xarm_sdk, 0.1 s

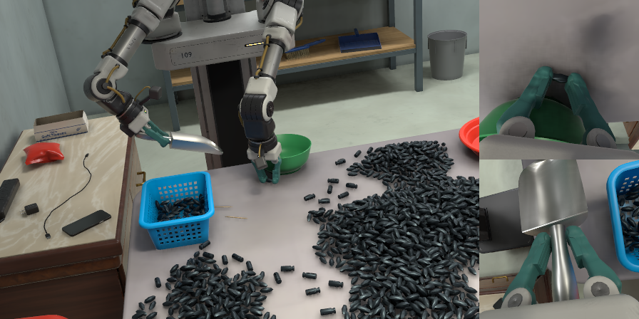R 499 -201 142, -5 61 -79, 100 5 -2, 15. L 546 40 15, -12 6 -99, -47 -88 0, 15. Camera 1940 -99 717, -91 5 -42, 11 99 -13
right.set_servo_cartesian([499.5, -200.7, 142.3, -178.5, -37.5, 91.7])
right.set_gripper_position(180)
left.set_servo_cartesian([546.1, 40.4, 14.7, 180.0, 7.8, -28.0])
left.set_gripper_position(177)

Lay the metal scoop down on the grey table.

right.set_servo_cartesian([499.3, -200.8, 142.7, -178.5, -37.6, 91.7])
right.set_gripper_position(0)
left.set_servo_cartesian([546.0, 40.6, 14.3, 180.1, 7.8, -28.0])
